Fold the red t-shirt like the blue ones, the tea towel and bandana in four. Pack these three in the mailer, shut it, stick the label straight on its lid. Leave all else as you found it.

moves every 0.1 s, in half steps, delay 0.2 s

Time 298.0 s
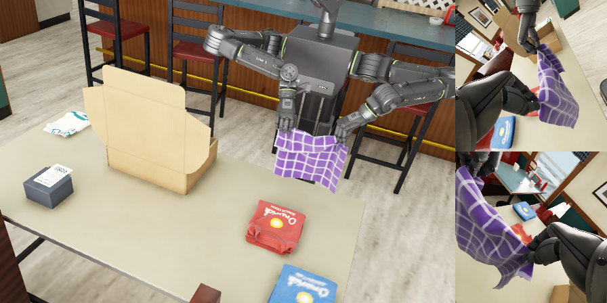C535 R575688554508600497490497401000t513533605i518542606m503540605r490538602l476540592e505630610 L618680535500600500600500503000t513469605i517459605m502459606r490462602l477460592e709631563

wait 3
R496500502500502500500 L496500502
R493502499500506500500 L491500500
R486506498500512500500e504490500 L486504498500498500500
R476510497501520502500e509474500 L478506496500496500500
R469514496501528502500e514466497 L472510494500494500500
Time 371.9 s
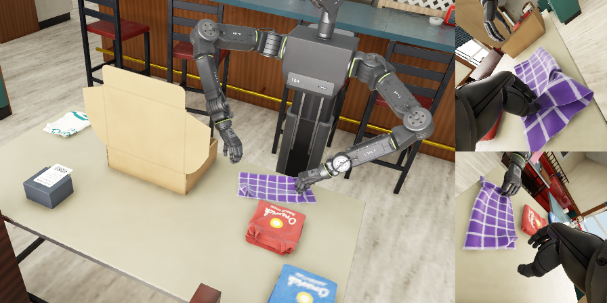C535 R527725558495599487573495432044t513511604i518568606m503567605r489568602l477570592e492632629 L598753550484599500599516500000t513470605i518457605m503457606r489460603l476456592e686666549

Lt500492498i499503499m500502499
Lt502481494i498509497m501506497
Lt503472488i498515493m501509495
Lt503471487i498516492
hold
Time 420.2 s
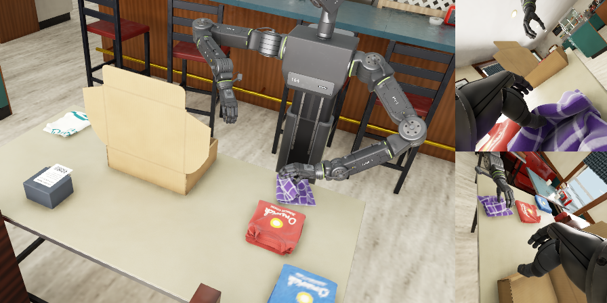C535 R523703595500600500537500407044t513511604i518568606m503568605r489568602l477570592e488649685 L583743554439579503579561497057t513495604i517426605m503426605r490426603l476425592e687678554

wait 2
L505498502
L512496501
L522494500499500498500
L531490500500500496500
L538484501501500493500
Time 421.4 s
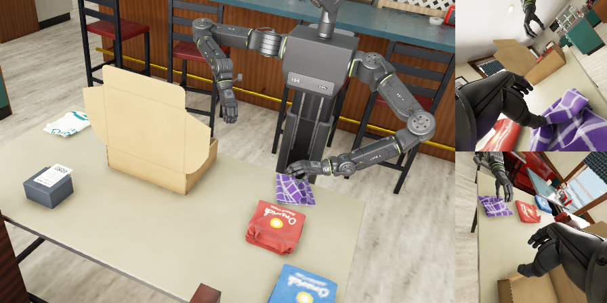C535 R523703595500600500537500407044t513511604i518568606m503568605r489568602l477570592e488649685 L590739554445584502584555497056t513495604i517426605m503426605r490426603l476425592e693672555

L505450502498500461500
L504452503498500465500
L502462504498502474500
L502474504500502482500
hold
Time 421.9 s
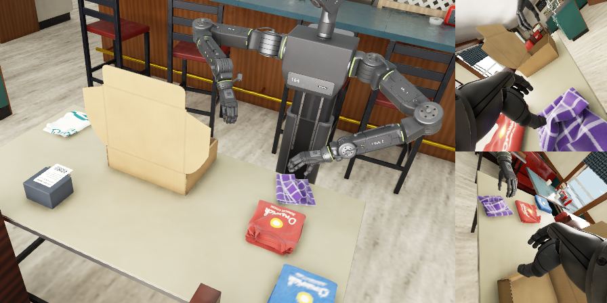C535 R523703595500600500537500407044t513511604i518568606m503568605r489568602l477570592e488649685 L592730554468595501595532496056t513495604i517426605m503426605r490426603l476425592e694662552

L501492502500500496500
L501496502
hold
hold
hold
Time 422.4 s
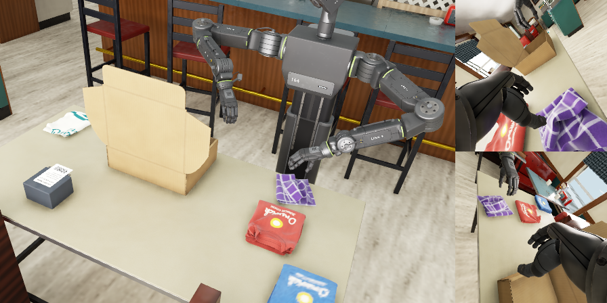C535 R523703595500600500537500407044t513511604i518568606m503568605r489568602l477570592e488649685 L593727554474597501597526496056t513495604i517426605m503426605r490426603l476425592e693658551

hold
hold
L501500502
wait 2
L496500502501500497500t500505500i500495500m500495500r500494500l500495498
L495498503501498493500t500511500i500489500m500489500r500488500l500491496
L489500505501498484500t500511500i500492501m500489500l500491496
L487500509499498476500i500493500r500493499
L481502512499496467500l500496498
L479506511498496461500
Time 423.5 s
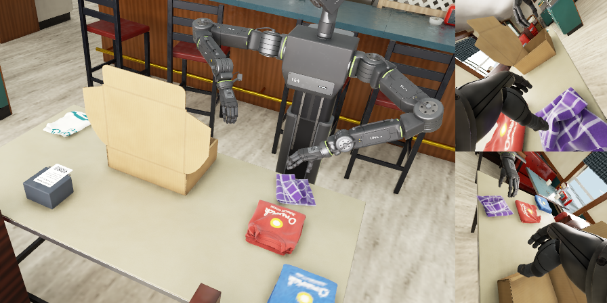C535 R523703595500600500537500407044t513511604i518568606m503568605r489568602l477570592e488649685 L592728554478597501597523497075t513504605i517417605m503417605r490416603l477419589e691658550

L479510511499496458500
L480512510501496457500
L483514511501496457500
L485518510500494455500
L487522509498494456500
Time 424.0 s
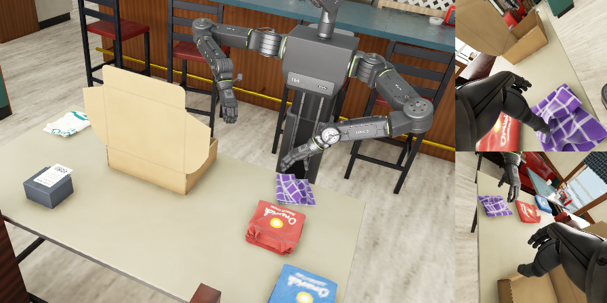C535 R523703595500600500537500407044t513511604i518568606m503568605r489568602l477570592e488649685 L588730556506600501600494499080t513507604i517414605m503415605r490414602l477416588e675656544

L488526508498494456500
L490528507500496455500
L492530506501496457500
L496538506501496462500
L498546505501494466500
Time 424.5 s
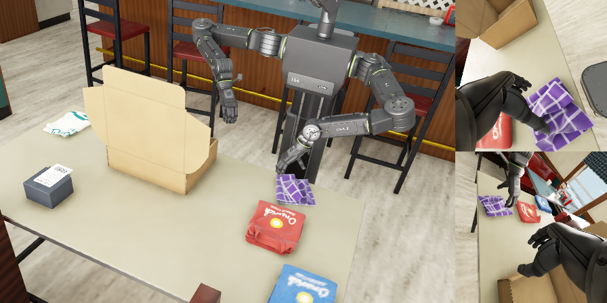C535 R523703595500600500537500407044t513511604i518568606m503568605r489568602l477570592e488649685 L586734557533594502594467503080t513507604i517414605m503415605r490414602l477416588e661655542

L503552505500494473500
L504550503501494479500
L505540502500496487500e468520507
L504528500500498491500e476510506
Le486504503
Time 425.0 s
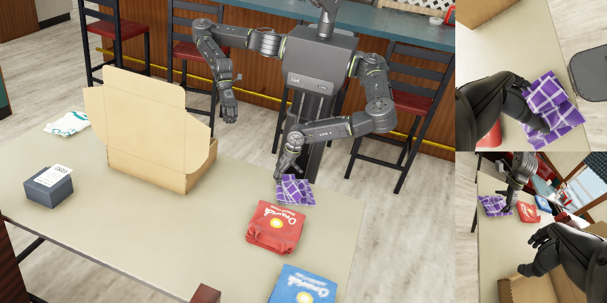C535 R523703595500600500537500407044t513511604i518568606m503568605r489568602l477570592e488649685 L586744558555584505583445506080t513507604i517414605m503415605r490414602l477416588e646659543

hold
hold
hold
hold
hold
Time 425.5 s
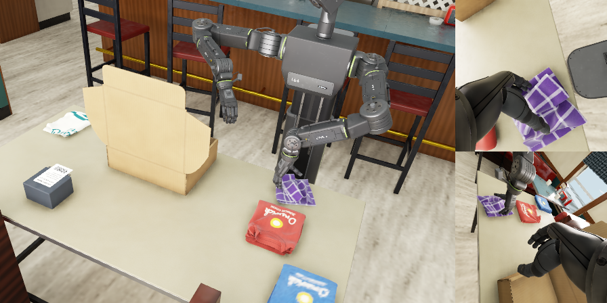C535 R523703595500600500537500407044t513511604i518568606m503568605r489568602l477570592e488649685 L587746558557582505582443506080t513507604i517415605m503415605r490414602l477416588e645660543

L505500502i501500500
L510500502
L516500501
L522500500
L530500498
L535500498i499500500
L538498499
L539498498
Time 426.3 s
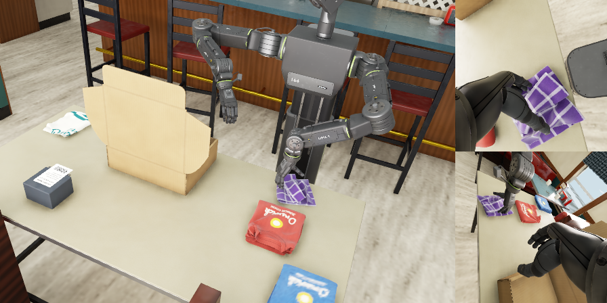C535 R523703595500600500537500407044t513511604i518568606m503568605r489568602l477570592e488649685 L589747558557582505582443507080t513507604i518415605m503415605r490414602l477416588e647660543

L539496498
L538496496
L537494497
L537492497
L537490497
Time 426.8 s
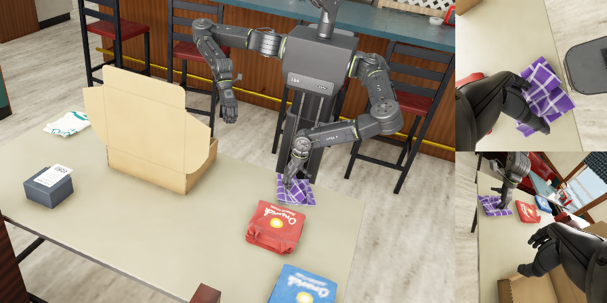C535 R523703595500600500537500407044t513511604i518568606m503568605r489568602l477570592e488649685 L597746557557582505582443507080t513507604i517415605m503415605r490414602l477416588e654659542

L537490497
L537488497
L537488497e531484500
L537486497e531480500
L537488497
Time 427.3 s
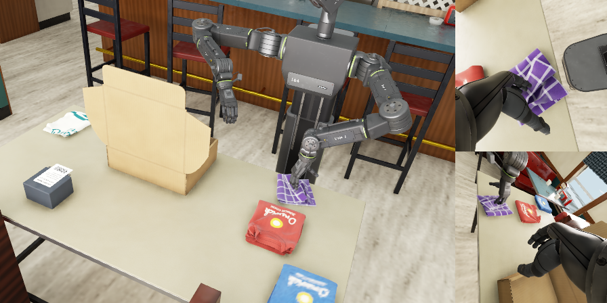C535 R523703595500600500537500407044t513511604i518568606m503568605r489568602l477570592e488649685 L604745556557582505582443507080t513507604i517415605m503415605r490414602l477416588e661657542

L537490497
L537492497
L539494498
L539496498
L538498496
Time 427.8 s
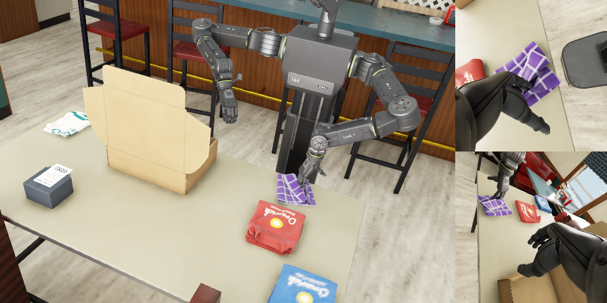C535 R523703595500600500537500407044t513511604i518568606m503568605r489568602l477570592e488649685 L611742555557582505582443507080t513507604i517415605m503415605r490414602l477416588e669654542

L537498497
L537498497
L537498497
L538498496
L538496496
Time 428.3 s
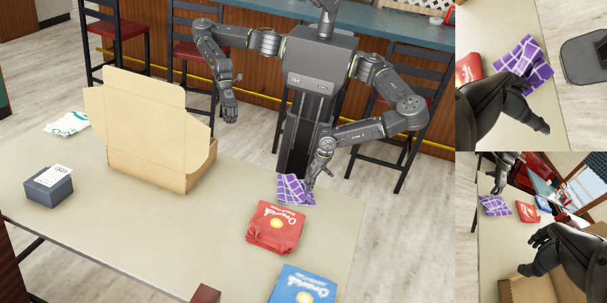C535 R523703595500600500537500407044t513511604i518568606m503568605r489568602l477570592e488649685 L618742555557582505582443507080t513507604i517415605m503415605r490414602l477416588e675653543

L537492497
L535488498
L531482500e540496513
L529478499e541500515
L524474499
